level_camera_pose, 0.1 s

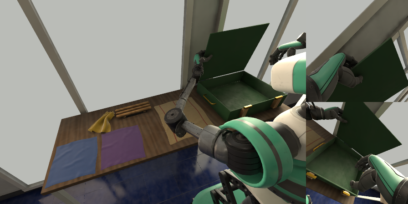R 617 374 691, 0 100 1, -29 0 96, 45, tips 15 17 124, 21 77 125, 4 77 125, -12 77 122, -28 80 110. L 333 388 929, 86 -7 51, 50 29 -81, 26, tips 15 -26 124, 21 -67 125, 4 -67 125, -12 -68 122, -27 -70 109. Base. Camera 700, -5 63 77, 100 8 0
R654594423500600501471500596045t500500500i500500500m500500500r500500500l500500500 L583597482586493551550529419026t500500500i500500500m500500500r500500500l500500500 B500500500

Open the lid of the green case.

Rm500499500 L583597483586493551550529419024t500498500m500501500 B509500500
